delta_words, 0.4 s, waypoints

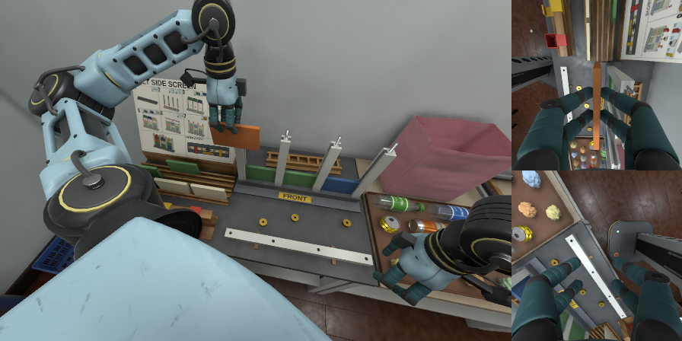R 286 426 67, 1 100 0, -65 0 -76, 42, tips 18 -29 131, 19 29 131, -19 29 131, -19 -29 131. L -70 301 376, -1 100 0, 19 0 98, 5, tips 19 11 130, 19 -11 130, -19 -11 130, -19 11 130. Base. Head 41 52. Camera 664, 0 79 61, 100 0 0

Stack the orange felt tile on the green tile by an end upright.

R near 1 tipaway 0t500500500i500500500m500500500r500498500 L right 66 up 3 away 24 tipaway 0 close 5t500494498i500510496m500510496r500491496 B500500500
